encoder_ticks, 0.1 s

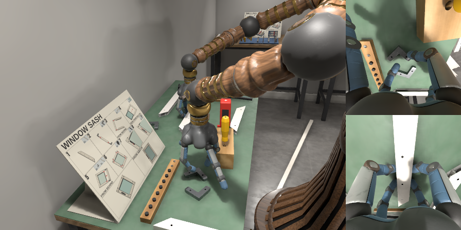R joints 8 65 -97 74 66 -78 102, 666 96 17, 0 -2 -100, 84 -54 2, 51, tips 0 -35 177, 35 3 177, 3 35 178, -35 -2 177. L joints 91 85 -126 120 65 -63 94, 417 504 53, -1 1 -100, -55 -84 0, 37, tips 0 28 178, 145 0 159, 0 -28 179, -146 0 157. Torso joints 468. Base. Camera 83 1179 653, 48 -75 -46, -85 -52 -6
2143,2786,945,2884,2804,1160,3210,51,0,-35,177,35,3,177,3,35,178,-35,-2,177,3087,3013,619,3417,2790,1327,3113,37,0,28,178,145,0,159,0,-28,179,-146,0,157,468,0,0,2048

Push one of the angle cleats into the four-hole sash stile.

2139,2788,943,2882,2801,1156,3214,36,2,-24,172,16,-11,169,-11,15,168,-19,11,170,3079,2993,597,3391,2767,1344,3113,37,0,29,178,146,0,158,0,-28,179,-147,0,157,467,0,0,2048
